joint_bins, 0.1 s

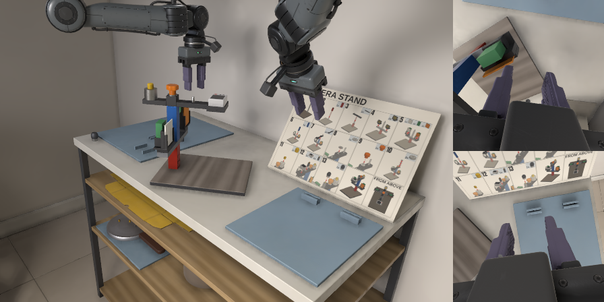R joints -11 65 -43 119 -2 -47 73, 350 -311 277, 53 0 -85, 0 -100 0, 43. L joints -6 5 -26 101 32 -94 83, 366 142 248, 0 0 -100, 100 -4 0, 40. Torso joints 761. Base. Camera -359 -756 511, 65 65 -39, 72 -69 4

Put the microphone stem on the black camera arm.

128 128 128 128 128 128 128 116 127 121 146 116 113 141 104 109 128 128 128 128
